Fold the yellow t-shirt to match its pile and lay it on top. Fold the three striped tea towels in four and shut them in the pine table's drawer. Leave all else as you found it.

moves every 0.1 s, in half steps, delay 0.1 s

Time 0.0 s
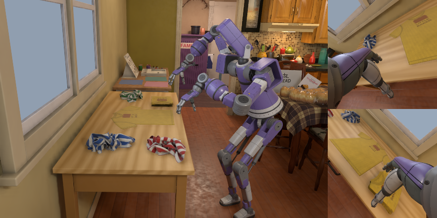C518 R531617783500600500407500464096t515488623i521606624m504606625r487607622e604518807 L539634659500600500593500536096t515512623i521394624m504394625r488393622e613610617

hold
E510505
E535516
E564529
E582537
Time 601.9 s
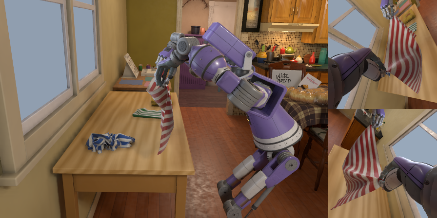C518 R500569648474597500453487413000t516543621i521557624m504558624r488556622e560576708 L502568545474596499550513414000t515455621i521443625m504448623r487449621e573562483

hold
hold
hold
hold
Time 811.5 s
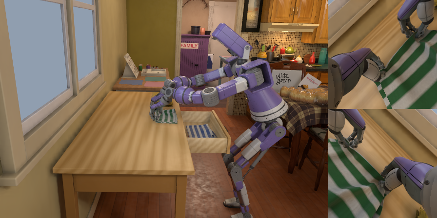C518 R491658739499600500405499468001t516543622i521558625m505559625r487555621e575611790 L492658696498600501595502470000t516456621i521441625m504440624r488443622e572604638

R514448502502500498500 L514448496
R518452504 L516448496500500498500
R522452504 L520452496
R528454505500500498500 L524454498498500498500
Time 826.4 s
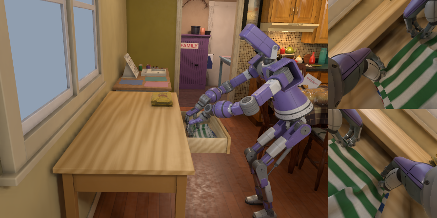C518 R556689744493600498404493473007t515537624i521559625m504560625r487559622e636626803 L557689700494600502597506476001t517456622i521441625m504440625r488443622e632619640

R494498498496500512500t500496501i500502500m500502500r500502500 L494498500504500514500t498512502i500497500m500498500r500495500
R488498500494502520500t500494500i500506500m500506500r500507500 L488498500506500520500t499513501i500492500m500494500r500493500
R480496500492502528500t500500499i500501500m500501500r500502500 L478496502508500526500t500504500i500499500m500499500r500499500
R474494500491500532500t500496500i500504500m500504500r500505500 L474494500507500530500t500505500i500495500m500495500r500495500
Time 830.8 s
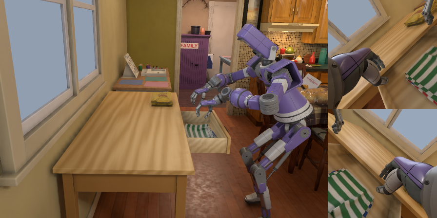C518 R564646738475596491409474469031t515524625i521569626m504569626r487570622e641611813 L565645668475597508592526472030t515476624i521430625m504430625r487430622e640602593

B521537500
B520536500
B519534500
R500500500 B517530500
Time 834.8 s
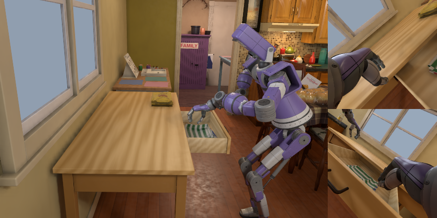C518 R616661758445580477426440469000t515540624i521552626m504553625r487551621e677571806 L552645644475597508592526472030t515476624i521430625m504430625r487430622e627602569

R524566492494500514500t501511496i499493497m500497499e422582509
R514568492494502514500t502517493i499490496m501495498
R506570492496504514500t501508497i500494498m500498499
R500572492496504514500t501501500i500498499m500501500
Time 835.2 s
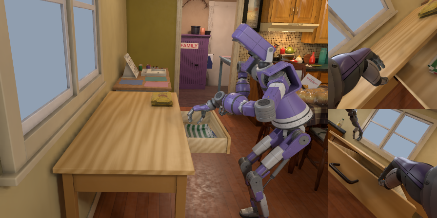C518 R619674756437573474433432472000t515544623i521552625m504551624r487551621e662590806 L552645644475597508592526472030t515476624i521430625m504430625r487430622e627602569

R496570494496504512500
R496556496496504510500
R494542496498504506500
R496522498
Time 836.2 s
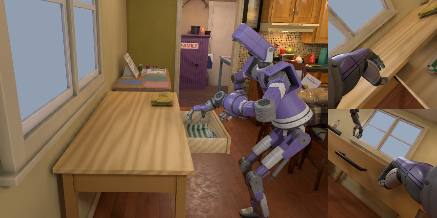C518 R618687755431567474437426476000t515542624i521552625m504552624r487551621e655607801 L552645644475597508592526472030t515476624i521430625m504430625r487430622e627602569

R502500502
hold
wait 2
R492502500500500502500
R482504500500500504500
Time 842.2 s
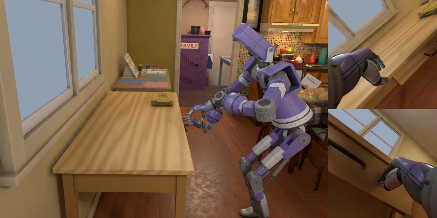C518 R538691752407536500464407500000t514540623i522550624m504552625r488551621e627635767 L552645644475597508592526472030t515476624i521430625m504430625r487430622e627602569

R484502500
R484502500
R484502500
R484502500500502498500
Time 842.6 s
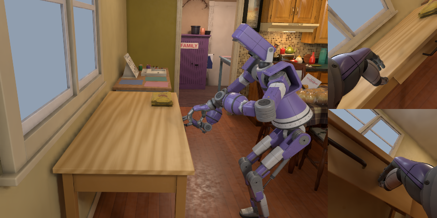C518 R536691752407536501464407500000t514540623i522550624m504552625r488551621e626636765 L552645644475597508592526472030t515476624i521430625m504430625r487430622e627602569

R484502500
R484502500
R484502500
R484502500
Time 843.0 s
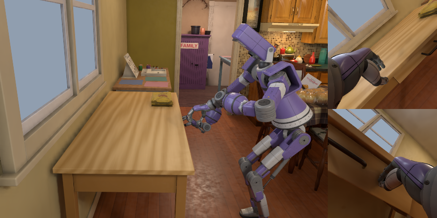C518 R534691752407537501463407500000t514540623i522550624m504552625r488551621e625636764 L552645644475597508592526472030t515476624i521430625m504430625r487430622e627602569

R484504500
R484504500500502498500
R484502500
R484502500
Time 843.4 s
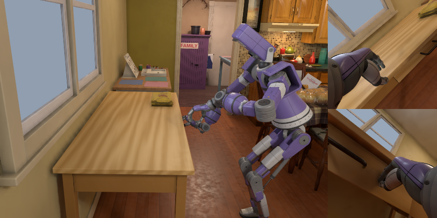C518 R533692752407537502463407501000t514540623i522550624m504552625r488551621e624636762 L552645644475597508592526472030t515476624i521430625m504430625r487430622e627602569

R484502500
R482502500500502500500i500502501
R498502500500500500500
hold
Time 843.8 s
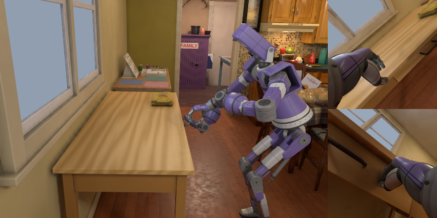C518 R532691752407537503463407501000t514539623i521548623m504550624r488551621e624636762 L552645644475597508592526472030t515476624i521430625m504430625r487430622e627602569

hold
hold
hold
hold
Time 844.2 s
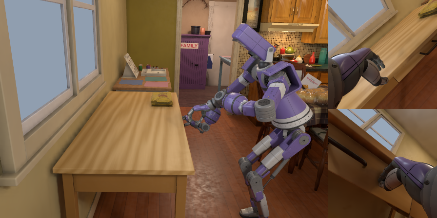C518 R532692752407537502463407501000t514540623i521549624m504551625r488551621e624636762 L552645644475597508592526472030t515476624i521430625m504430625r487430622e627602569

R508500502500502498500t501503499
R524500502t501501499i501504501m500502500r500502500
R544498503500500496500t501496501i501507501m500505501r500506500
R556496501498498496500t500494501i501507501m500505501r500506500
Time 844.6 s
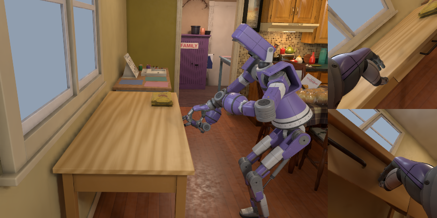C518 R537692752408539503461408501000t514540623i522553625m504553625r488553621e627635767 L552645644475597508592526472030t515476624i521430625m504430625r487430622e627602569

R560492505498498496500t500490501i500510500m500508500r500509500
R562492505500496496500t500495501i499504500m500504500r500504500
R562490505500494492500t501493500i499507500m500508500r500508500
R560486505500494488500t501497500i499503500m500503500r500503500
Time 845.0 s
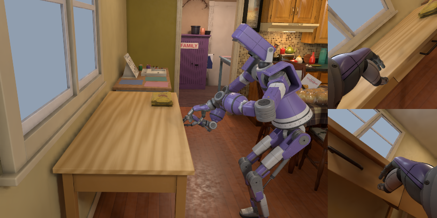C518 R548690753409541501459409501013t514532624i522561625m504560625r488560621e632632775 L552645644475597508592526472030t515476624i521430625m504430625r487430622e627602569

R560482505500492486500t500493500i500508500m500508500r500508500
R556478505500492486500t500498500i500502500m500502500r500502500e523452552
R554472507500490486500t500494500i500506500m500507500r500507500
R550468509500490486500t500498500i500501500m500502500r500502500
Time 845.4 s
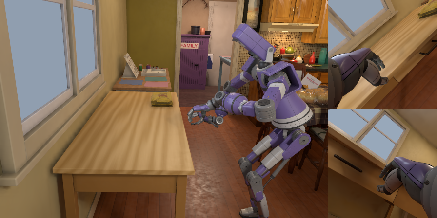C518 R560686754414550497450414498025t515527624i521567626m504566625r487567621e638623787 L552646644475597508592526472030t515476624i521430625m504430625r487430622e627602569

R548464509500490484500t500493500i500507500m500507500r500508500
R546460509500490482500t500498500i500502500m500502500r500502500
R542454509502490480500t500493500i500507500m500507500r500507500
R538452509502490478500t500498500i500502500m500502500r500502500
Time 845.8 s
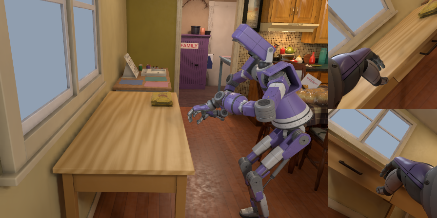C518 R571678756422562491438422493036t515522624i521572626m504572625r487573622e646608799 L552645644475597508592526472030t515476624i521430625m504430625r487430622e627602569

R532446511502492478500t500493500i500507500m500507500r500507500
R528446510502492480500t501498500i500501500m500502500r500502500
R520454508502492484500t501493500i500506500m500507500r500506500
R512466506502494488500t500491500i500508500m500508500r500508500
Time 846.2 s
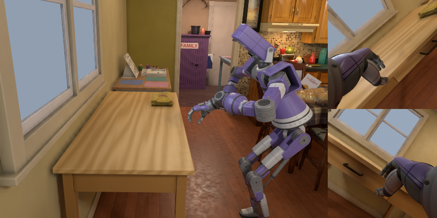C518 R578668758433573489428432488046t515517624i521577626m504578625r487578622e655593805 L552645644475597508592526472030t515476624i521430625m504430625r487430622e627602569

R506480502
R502494500
hold
hold
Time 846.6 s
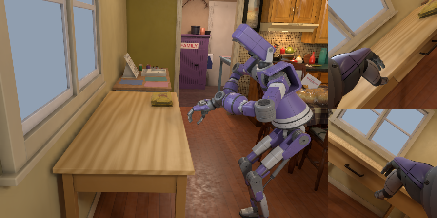C518 R578665758435575488426434487061t515509624i521585626m504585625r487586622e657590806 L552645644475597508592526472030t515476624i521430625m504430625r487430622e627603569

hold
hold
hold
hold
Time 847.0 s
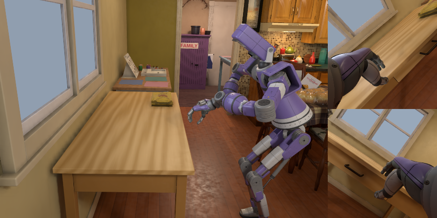C518 R578665758435575488427433487062t515508624i521585626m504585625r487586622e657590806 L552645644475597508592526472030t515476624i521430625m504430625r487430622e627602569

hold
hold
hold
hold
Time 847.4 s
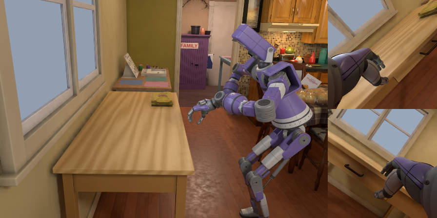C518 R578665758435575488427433487062t515508624i521585626m504585625r487586622e657590806 L552645644475597508592526472030t515476624i521430625m504430625r487430622e627602569

done
